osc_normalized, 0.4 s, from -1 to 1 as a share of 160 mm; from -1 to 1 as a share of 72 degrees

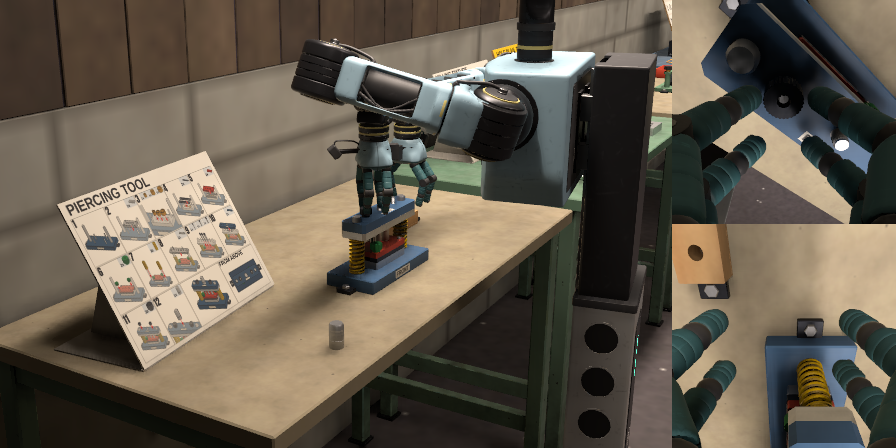R 363 -239 119, 0 0 -100, -99 16 0, 66, tips 19 -41 131, 19 41 131, -19 41 131, -19 -41 131. L 357 -16 160, -1 0 -100, 52 -85 0, 27, tips 18 22 131, 19 -21 131, -19 -20 131, -19 20 131. Base. Camera -237 1608 665, 37 -88 -30, -92 -38 -1

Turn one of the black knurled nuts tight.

[0.000, 0.000, 0.000, 0.000, 0.000, 0.000, -0.19, 0.000, 0.000, 0.000, 0.000, 0.000, 0.000, 0.000, 0.000, 0.000, 0.000, 0.000, 0.000, 0.082, -0.032, -0.005, 0.007, -0.009, 0.659, 0.52, 0.000, 0.000, 0.000, 0.000, 0.000, 0.000, 0.000, 0.000, 0.000, 0.000, 0.000, 0.000, 0.000, 0.000, 0.000]
